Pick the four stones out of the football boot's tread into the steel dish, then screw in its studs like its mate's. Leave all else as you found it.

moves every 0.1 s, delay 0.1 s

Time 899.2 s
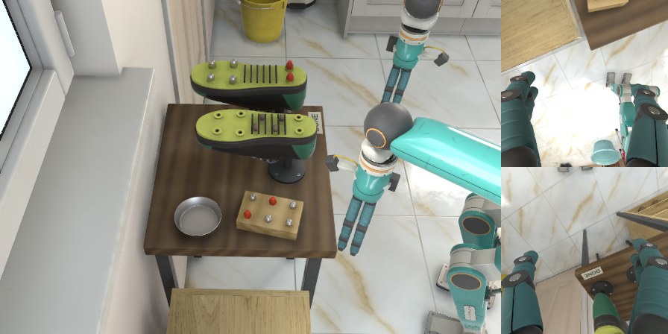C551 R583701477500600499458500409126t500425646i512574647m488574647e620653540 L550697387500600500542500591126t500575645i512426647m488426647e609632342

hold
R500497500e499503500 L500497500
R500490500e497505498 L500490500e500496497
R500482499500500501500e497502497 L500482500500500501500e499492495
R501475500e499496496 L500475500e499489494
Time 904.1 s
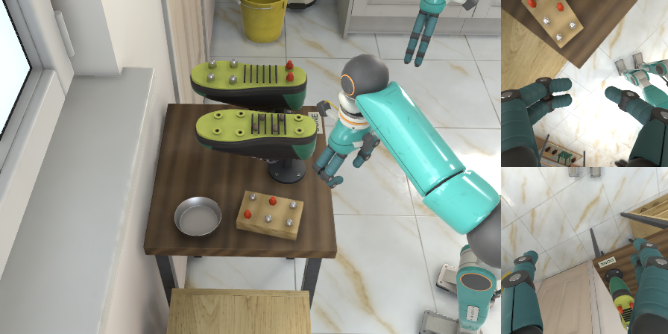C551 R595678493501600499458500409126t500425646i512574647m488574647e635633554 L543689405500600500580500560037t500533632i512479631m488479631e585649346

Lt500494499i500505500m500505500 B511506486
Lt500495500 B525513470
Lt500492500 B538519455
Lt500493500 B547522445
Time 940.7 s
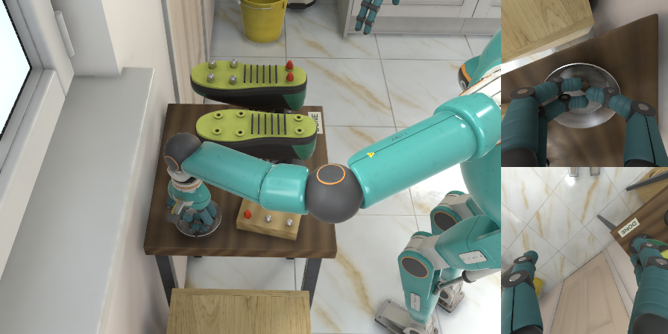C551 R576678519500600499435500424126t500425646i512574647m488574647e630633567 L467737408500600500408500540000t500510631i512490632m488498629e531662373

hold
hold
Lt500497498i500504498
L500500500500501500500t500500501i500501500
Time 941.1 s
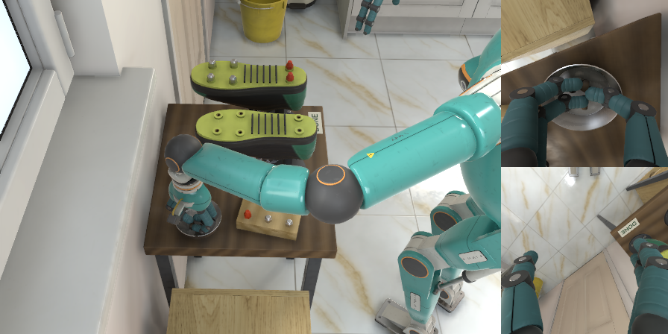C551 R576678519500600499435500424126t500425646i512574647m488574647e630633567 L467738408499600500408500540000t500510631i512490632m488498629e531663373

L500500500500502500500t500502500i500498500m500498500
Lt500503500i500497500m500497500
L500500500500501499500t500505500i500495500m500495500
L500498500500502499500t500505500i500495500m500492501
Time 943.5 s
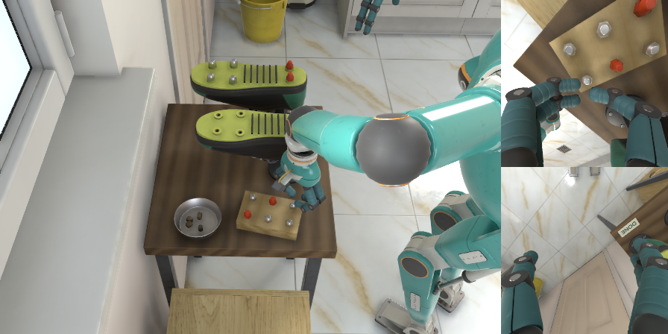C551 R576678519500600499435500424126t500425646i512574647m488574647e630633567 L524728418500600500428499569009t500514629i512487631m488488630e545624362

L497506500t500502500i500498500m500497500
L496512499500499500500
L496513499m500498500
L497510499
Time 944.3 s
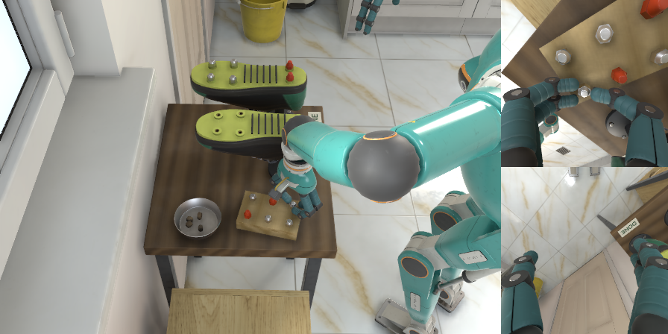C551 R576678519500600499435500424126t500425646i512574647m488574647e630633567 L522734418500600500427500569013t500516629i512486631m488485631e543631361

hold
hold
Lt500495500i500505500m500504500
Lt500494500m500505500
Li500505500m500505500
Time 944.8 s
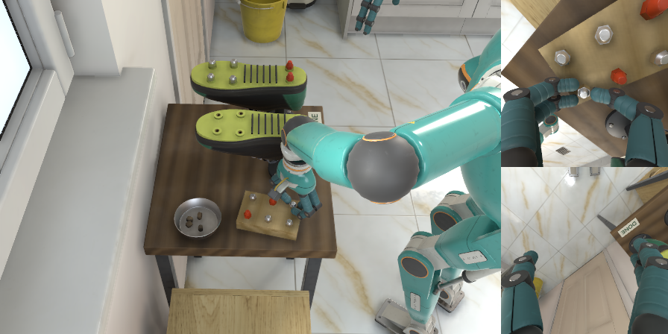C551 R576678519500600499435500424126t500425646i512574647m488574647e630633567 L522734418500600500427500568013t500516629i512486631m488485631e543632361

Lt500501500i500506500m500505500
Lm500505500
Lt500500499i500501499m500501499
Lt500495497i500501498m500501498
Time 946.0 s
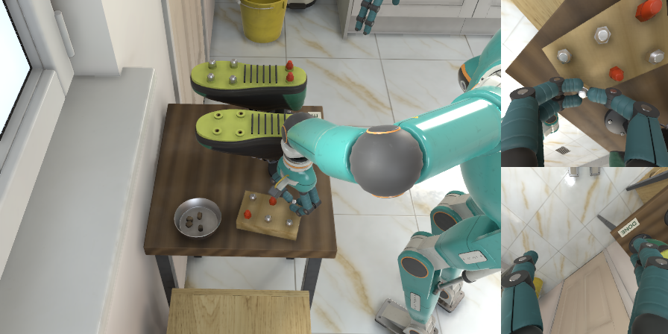C551 R576678519500600499435500424126t500425646i512574647m488574647e630633567 L522732417500600500427499568004t500512629i512490631m488490631e543628361

L500489500
hold
L500500500
hold
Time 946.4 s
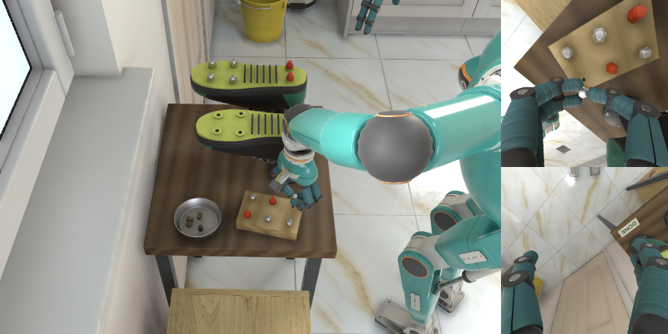C551 R576678519500600499435500424126t500425646i512574647m488574647e630633567 L522727418500600500427499568004t500512629i512490631m488490631e545623362

L500498500500498500500
L500486500500491500500e505490500
L500472500499482500500e511477502
L500460500499473500500
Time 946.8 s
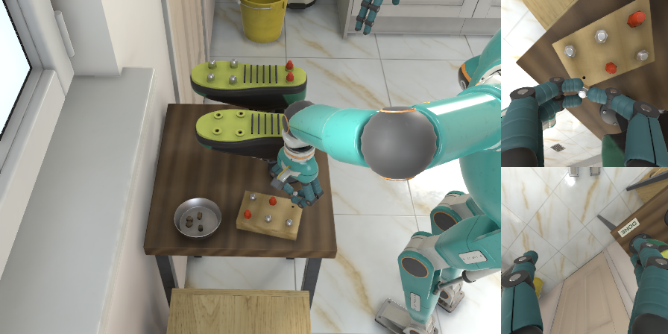C551 R576678519500600499435500424126t500425646i512574647m488574647e630633567 L522723418500600500421499561004t500512629i512490631m488490631e546622363

L500455500500466499500
L499450501500463500500
L496451503500463500500
L487460512500463500500
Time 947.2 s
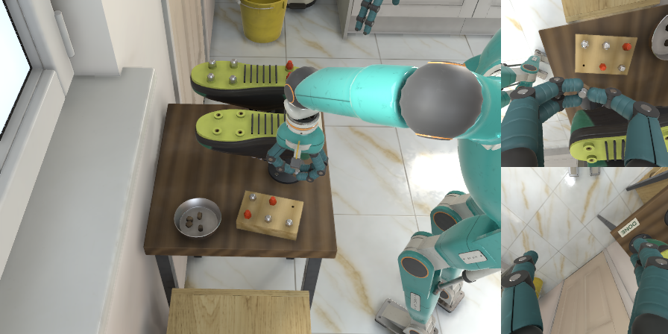C551 R576678519500600499435500424126t500425646i512574647m488574647e630633567 L522703418499600500401499516004t500512629i512490631m488490631e555606365

L477471520500464499500
L474486522500470499500
L476495520500475500500e476521506
L478500518500478500500t500494497i500507496m500507496
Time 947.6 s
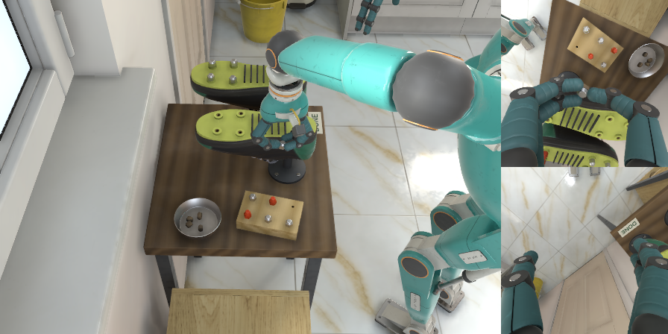C551 R576678519500600499435500424126t500425646i512574647m488574647e630633567 L513692426500600500405500468004t500512629i512490631m488490631e554605369

L477500519500477500500
L476499521500476501500
L475500523500476501500
L472500525500473501500e489492542
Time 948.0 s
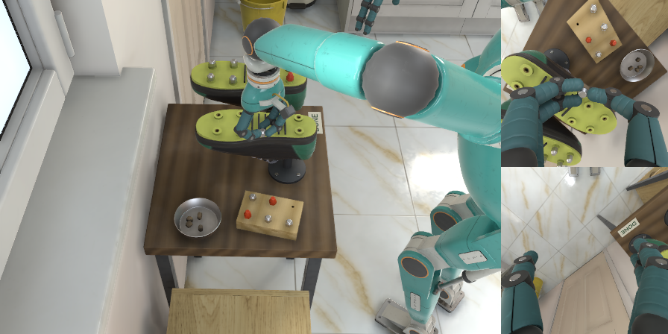C551 R576678519500600499435500424126t500425646i512574647m488574647e630633567 L503692435500600500422500437004t500512629i512491631m488490631e546608377

L467500529500467500500e484504541
L464500531500464500500e482513540
L464501531500463501500e483517539
L469502528500463501500e486519533
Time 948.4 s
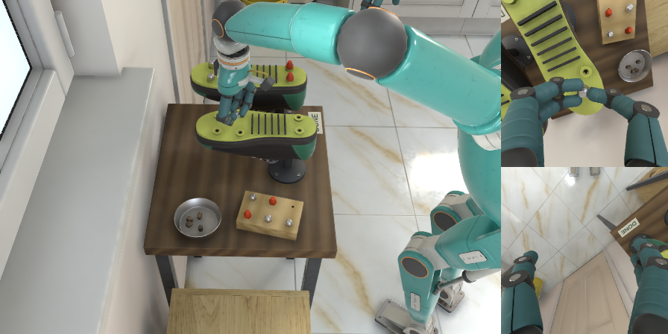C551 R576678519500600499435500424126t500425646i512574647m488574647e630633567 L489692448501600499461500408004t500512629i512491631m488490631e540608396

L474502523500462501500e488520528
L482506515500466501500e491518518
L490509508501473501500e494512509
L495507502501483501500e497507500
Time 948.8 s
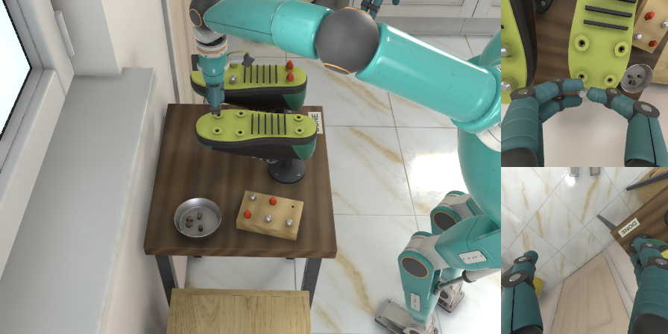C551 R576678519500600499435500424126t500425646i512574647m488574647e630633567 L480694457501600499512499401004t500512629i512491631m488490631e534617408

L499504500500492501500
hold
hold
hold
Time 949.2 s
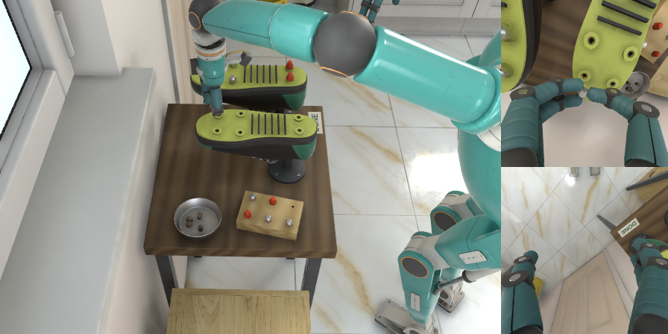C551 R576678519500600499435500424126t500425646i512574647m488574647e630633567 L479696457500600500523500403004t500512629i512491631m488490631e533618409

L503506500500493500500
L506510501500485500500
L505510501500483500500
L503509501500486500500
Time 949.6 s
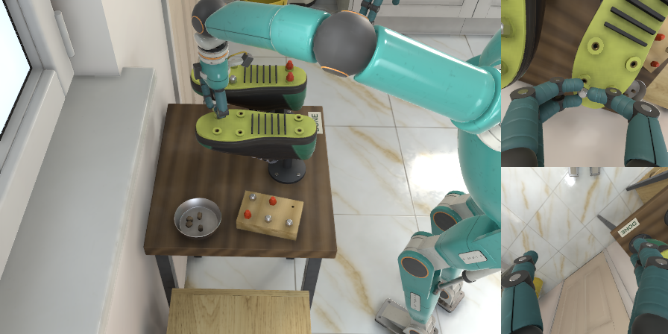C551 R576678519500600499435500424126t500425646i512574647m488574647e630633567 L481698457500600500536500407004t500512629i512491631m488490631e533618409

L501507501500492500500e498505498
L501506500500498500500e497505499
L500504499500507500500
L500501500500518500500
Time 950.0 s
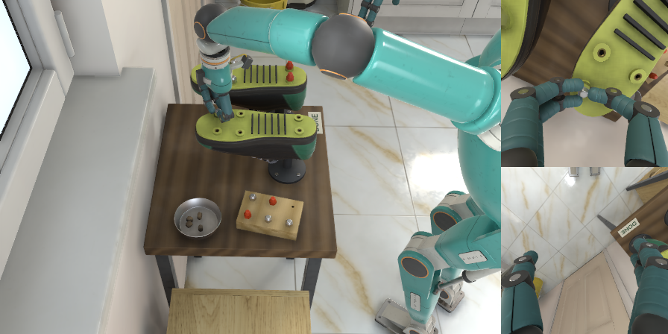C551 R576678519500600499435500424126t500425646i512574647m488574647e630633567 L481701457500600500544500410004t500512630i512491631m488490631e533619409

L499501500500530499500
L499501499500540499500
L499501499500548500500
L499502499500553500500e497507494
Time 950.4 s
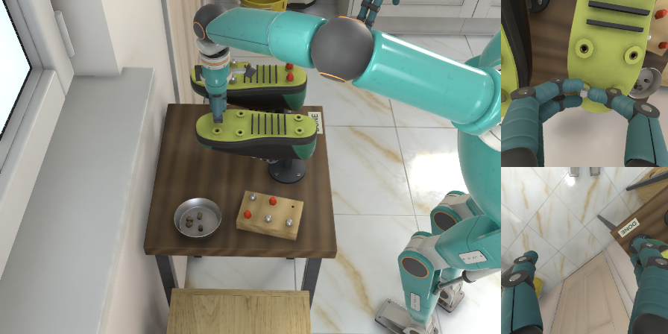C551 R576678519500600499435500424126t500425646i512574647m488574647e630633567 L481701457500600500497500400004t500512630i512491631m488490631e533620408

L499502500500555500500
L499502500500556500500
L498501500500556500500
L498501500499556500500e498507496
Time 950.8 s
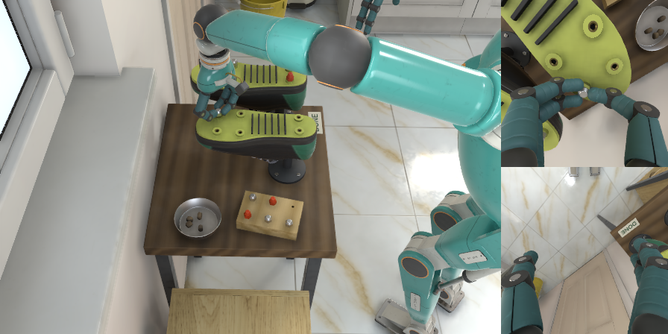C551 R576678519500600499435500424126t500425646i512574647m488574647e630633567 L481701457500600500425500434004t500512630i512491631m488490631e532622406

L498501500500556500500
L498501501500556500500
L499501501500556500500
L499501501500556500500
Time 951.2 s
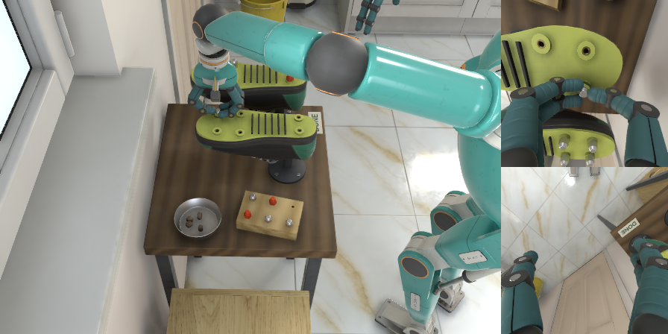C551 R576678519500600499435500424126t500425646i512574647m488574647e630633567 L481701458500600500401500511004t500512630i512491631m488490631e531625405

L499501501500555500500e498505497
L499501501500556500500
L499500501500556500500
L500500501500556500500
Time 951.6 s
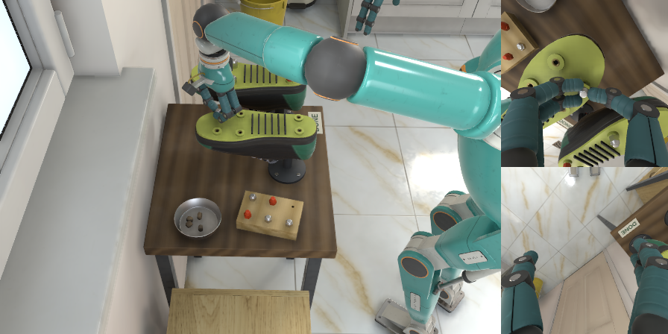C551 R576678519500600499435500424126t500425646i512574647m488574647e630634567 L481701458500600500440500580004t500512630i512491631m488490631e530626404

L500500501501556500500
L500500501501556500500
L500500501500556500500
L500500501500556500500
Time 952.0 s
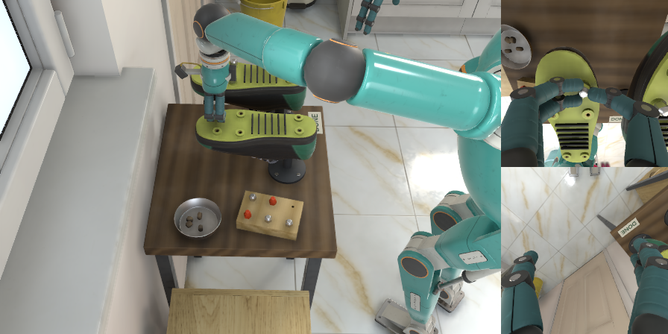C551 R576678519500600499435500424126t500425646i512574647m488574647e630633567 L481701458500600500519500598004t500512630i512491631m488490631e530627404

L500500501500556500500
L500500500500556500500
L500500500500556500500
L500500500500556499500e501496502
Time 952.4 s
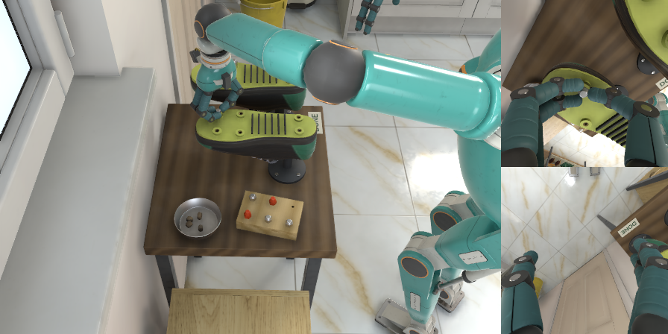C551 R576678519500600499435500424126t500425646i512574647m488574647e630633567 L481701458500600500585500552004t500512630i512491631m488490631e530627403

L500500500500556499500
L500500500500555500500
L500500500500551500500
L500500500500544499500
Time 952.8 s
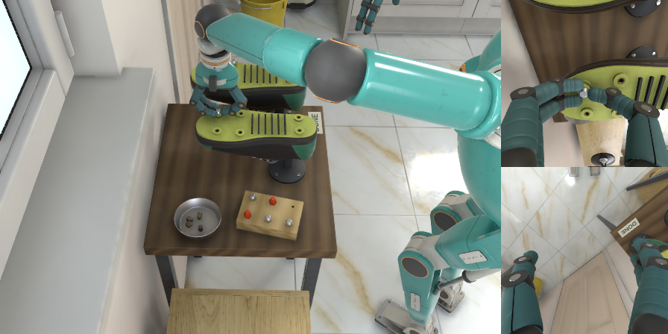C551 R576678519500600499435500424126t500425646i512574647m488574647e630633567 L481701457499600500597501474004t500512630i512491631m488490631e530626403

L500500500500527499500
hold
hold
L500500500500500500500
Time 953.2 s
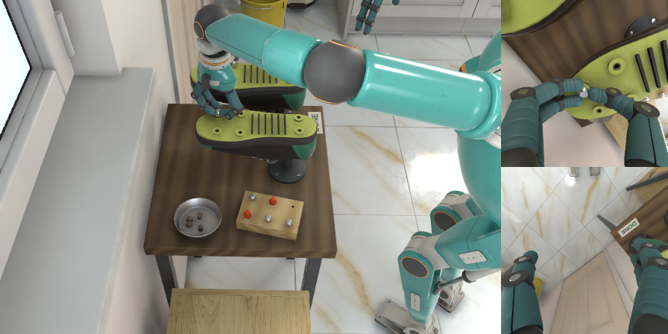C551 R576678519500600499435500424126t500425646i512574647m488574647e630633567 L481701457500600500583500444004t500512630i512491631m488490631e530627403

Lt500495496i500505497m500504497
Lt500498499i500502499m500502499
L500500500500499500500t500501500i500499500m500499500
L500500500500498500500t500502500i500498500m500498500
L500500500500498500500t500504500i500496500m500496500
L500500500500497500500t500504500i500495500m500496500
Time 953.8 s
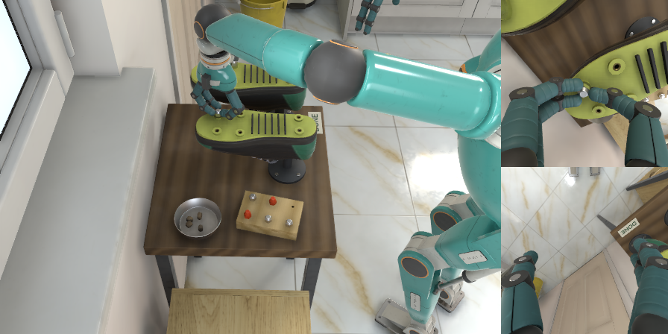C551 R576678519500600499435500424126t500425646i512574647m488574647e630633567 L481701457500600500584500446007t500514630i512490631m488489631e530627403

L500500500500494500500t500502500
L500498500500479500500i500497500m500498500
L499496501500462500500e500498502
L499497501500451500500e500499502
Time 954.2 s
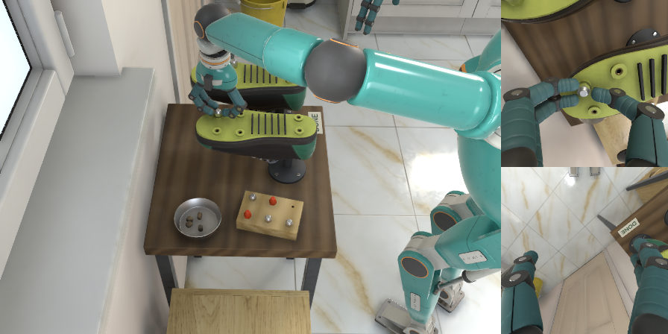C551 R576678519500600499435500424126t500425646i512574647m488574647e630633567 L481701457500600500594500466014t500517630i512485631m488486631e531626403

L500499501500446500500t500499500
L500500500500444500500
L500500500500444500500
L499500500500444500500e501497502
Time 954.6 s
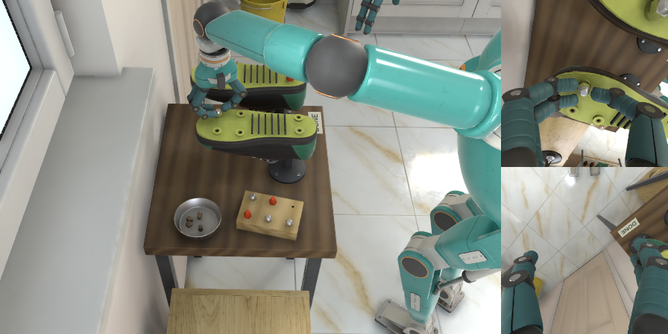C551 R576678519500600499435500424126t500425646i512574647m488574647e630633567 L481700458500600500590500543014t500516630i512485631m488485631e531625404

L499500500500444500500
L500500500500444500500
L500500500500444500500e501497502
L500500500500444500500
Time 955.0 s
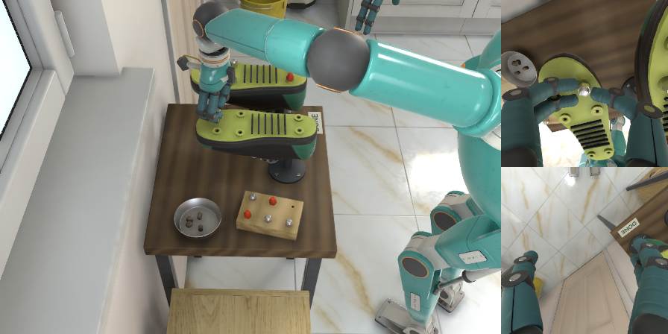C551 R576678519500600499435500424126t500425646i512574647m488574647e630633567 L481700458500600501529499596014t500516630i512484631m488485631e531623405

L499500499499444500500
L500499500500444500500
L500500500500444501500e500497503
L500501499500444500500
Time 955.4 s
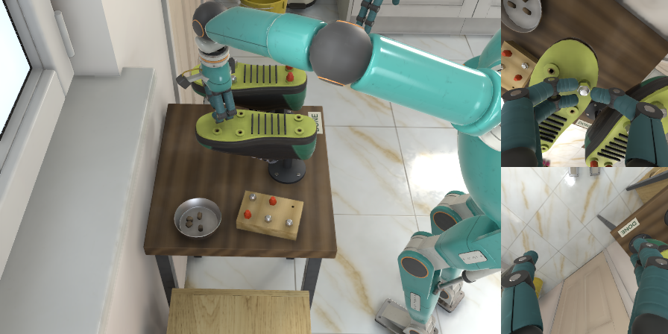C551 R576678519500600499435500424126t500425646i512574647m488574647e630633567 L481700458500600500448500586014t500516630i512484631m488485631e532621407

L500501499500445500500
L500500500500444500500
L500499500500444500500e501496505
L500500499500444500500e500499501
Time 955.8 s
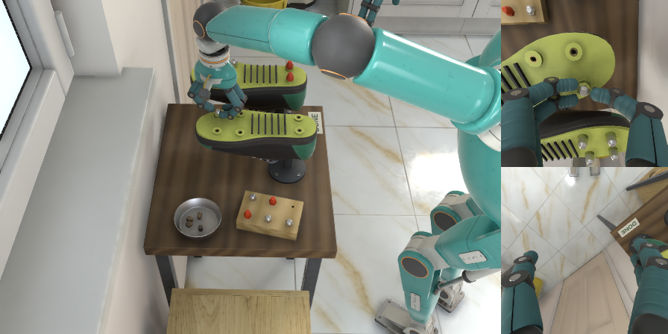C551 R576678519500600499435500424126t500425646i512574647m488574647e630633567 L481700457500600500402500520014t500516630i512484631m488485631e533619408

L501500499500444500500e500499500
L501500500500444500500e500499501
L500500500500444500500e500500500
L500500500500444500500e498502501
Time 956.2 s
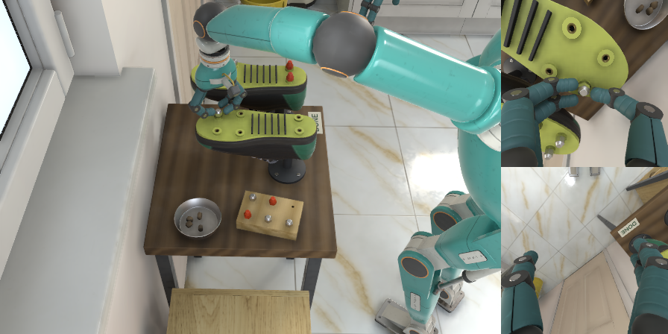C551 R576678519500600499435500424126t500425646i512574647m488574647e630633567 L481700457500600500419500441014t500516630i512484631m488485631e533618409

L501501500500444500500e499501500
L501502500500448500500e499501500
L500503500500454500500e499502500
L500503500500472500500
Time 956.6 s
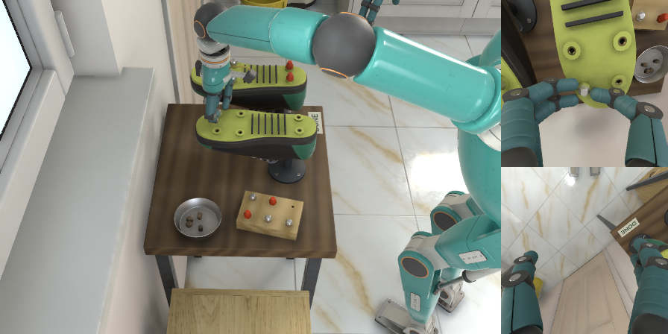C551 R576678519500600499435500424126t500425646i512574647m488574647e630633567 L481700457500600500476500403014t500516630i512484631m488485631e533619409

hold
hold
L500500500500500500500
Lt500496500i500505500m500505500
L500500500500501500500t500495500i500506500
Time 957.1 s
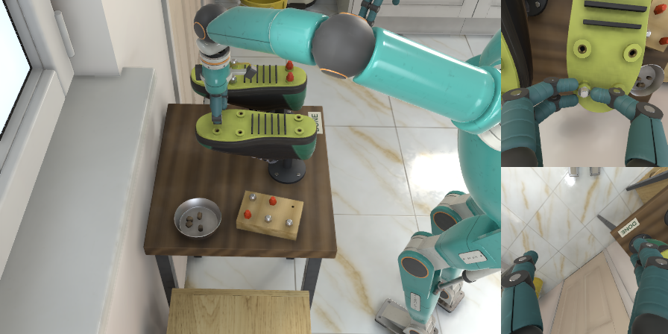C551 R576678519500600499435500424126t500425646i512574647m488574647e630633567 L481701457500600500501500400013t500516630i512485631m488485631e533619409

L500500500500503500500m500505500
L500500500500504500500t500501499i500506499m500505499
L500500501500508500500t500502499i500506499m500501499
L500500500500523500500t500500499i500501499
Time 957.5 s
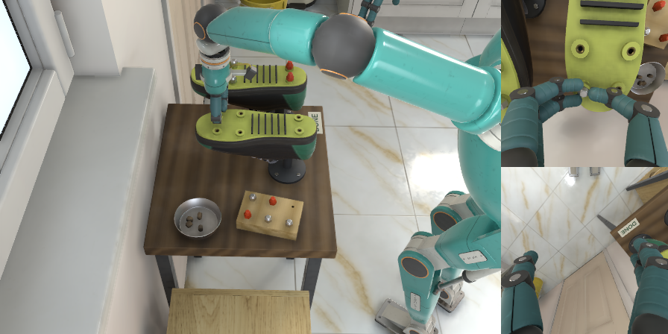C551 R576678519500600499435500424126t500425646i512574647m488574647e630633567 L481701457500600500496500400006t500514630i512491631m488490631e533619409

L499500499500539500500t500495498i500501499m500502499
L499500499500549500500i500502498m500503499
L499500500500553500500i500504497m500504498e497507495
L499500500500556500500t500495498i500505497m500505498
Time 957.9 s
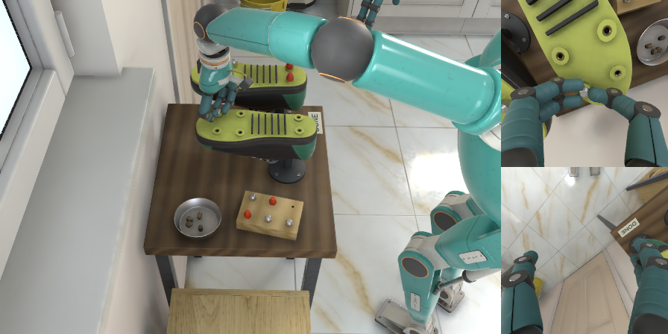C551 R576678519500600499435500424126t500425646i512574647m488574647e630633567 L481701457500600500441500419005t500513629i512491631m488490631e533620408

L499500500500556500500i500506497
L499500500500556500500t500494497m500506497
L499500500500556500500i500507496m500507497e498505497
L499500500500556500500t500493496m500507496
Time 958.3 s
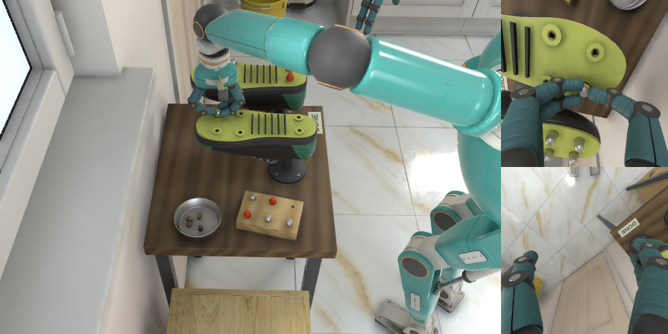C551 R576678519500600499435500424126t500425646i512574647m488574647e630633567 L481701457500600500401500489005t500513630i512491631m488490631e532622406

L499500500500555500500i500508495m500508496
L500500500500556500500e498505496
L500500500500556500500t500492495m500509495
L499500500500556500500
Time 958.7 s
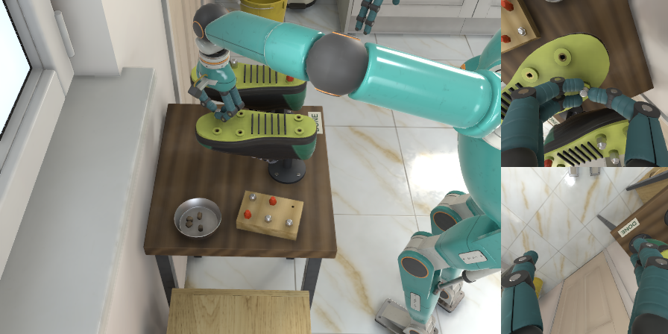C551 R576678519500600499435500424126t500425646i512574647m488574647e630633567 L481701458500600500425500566004t500513630i512491631m488490631e531624405

L499500500500556500500t500491495i500509495
L499500500500556500500e498505496
L499500500500556500500
L500500500500556500500
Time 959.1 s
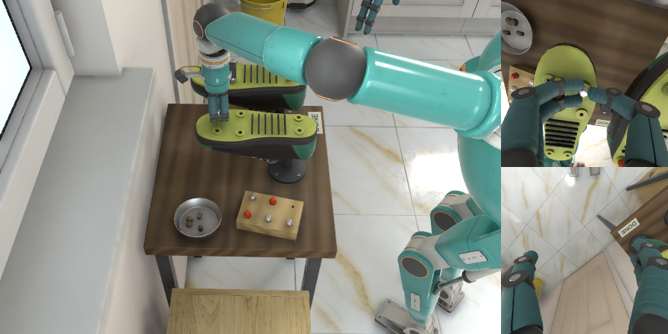C551 R576678519500600499435500424126t500425646i512574647m488574647e630633567 L481701458500600500498500600004t500513630i512491631m488490631e531626404

L500500500500556500500
L500500500500556500500
L500500500500556500500e500498502
L500500500500557500500
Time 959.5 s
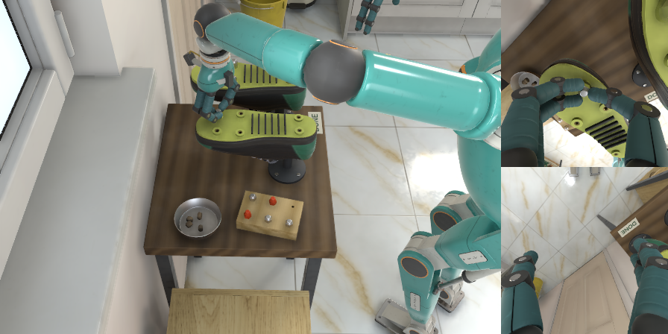C551 R576678519500600499435500424126t500425646i512574647m488574647e630633567 L481701458500600500572500569004t500513630i512491632m488491631e530627403

L500500500500556499500
L500500500500555499500
L500500500500556500500
L500500500500553500500
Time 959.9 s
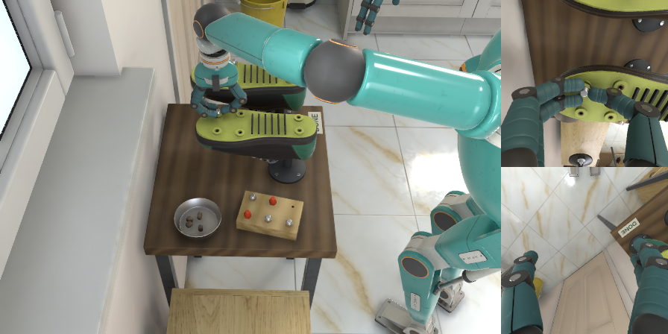C551 R576678519500600499435500424126t500425646i512574647m488574647e630633567 L481701458500600500600500494004t500513630i512492632m488491631e530627403

L500500500500546500500
L499500500500529500500
Lt500492495i500508494m500508495
Lt500493496i500507495m500507496
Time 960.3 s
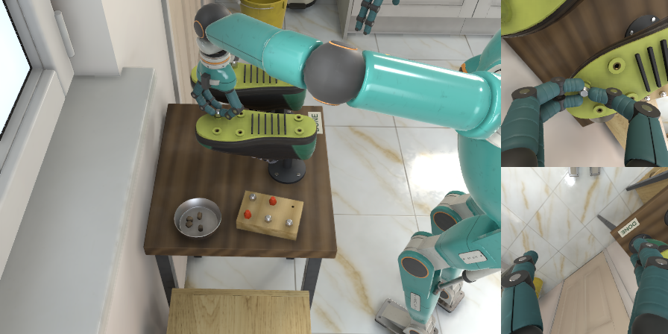C551 R576678519500600499435500424126t500425646i512574647m488574647e630633567 L481701457500600500582500442004t500513630i512492632m488491631e530627403

Lt500492495m500508495
L500500500t500494496i500506496m500506496
Lt500498499i500502499m500502499
L500500500500498500500t500501500i500499500m500499500
Lt500502500i500497500m500498500
L500500500500498500500t500504500i500496500m500496500
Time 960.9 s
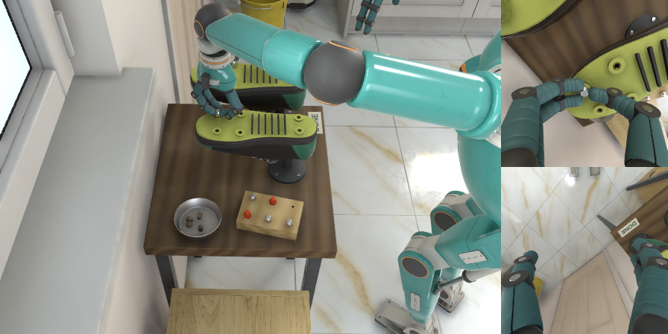C551 R576678519500600499435500424126t500425646i512574647m488574647e630633567 L481701457500600500582500443005t500514630i512491632m488491631e530627403

L500500500500497499500t500505500i500495500m500495500
L500499500500494499500t500502500i500495500m500495500
L500499500500481500500m500497500
L500498500500467501500t500499500i500498499e500500499
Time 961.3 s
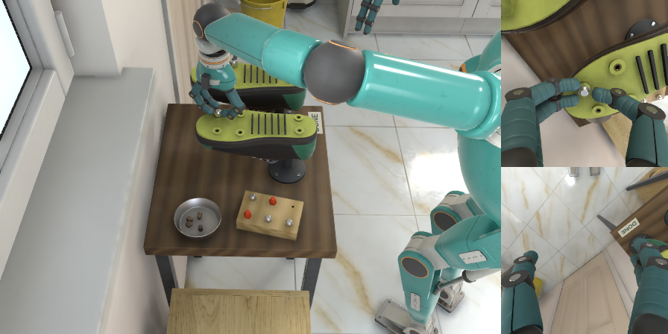C551 R576678519500600499435500424126t500425646i512574647m488574647e630633567 L481701457500600500587500450015t500518630i512486632m488485631e530627403

L500498501500455500500t500499500
L500499500500448500500i500500499
L500499501500445500500
L500500500500444500500
